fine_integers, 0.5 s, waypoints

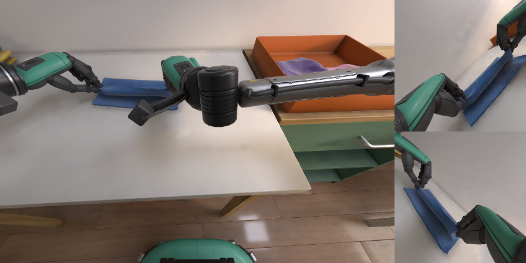R 558 65 849, 46 21 -86, 78 37 51, 0, tips 13 44 124, 22 52 126, 2 51 126, -12 47 122, -27 49 109. L 579 284 847, 46 -24 -85, -76 39 -52, 0, tips 16 -39 124, 22 -53 126, 4 -51 126, -13 -47 122, -28 -49 109. Base. Head 0 32. Camera 246 0 1086, 59 0 -81, 0 -100 0
55846,6479,84882,14825,23493,6365,0,1269,4431,12442,2215,5235,12629,151,5075,12593,-1228,4703,12183,-2711,4875,10949,57937,28416,84742,-14442,23816,-6705,0,1565,-3863,12427,2203,-5340,12639,373,-5122,12582,-1287,-4709,12160,-2785,-4874,10889,0,0,0,-14,5589

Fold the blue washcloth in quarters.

54431,6565,82863,14435,23468,6811,33,1945,7951,10482,1867,2973,11548,462,4026,12031,-1228,4700,12185,-2712,4871,10950,56506,28754,82933,-14182,23624,-7165,0,1991,-7332,10569,1902,-3217,11646,502,-4077,12006,-1286,-4778,12158,-2777,-4871,10890,2,-1,-2,-7,5588
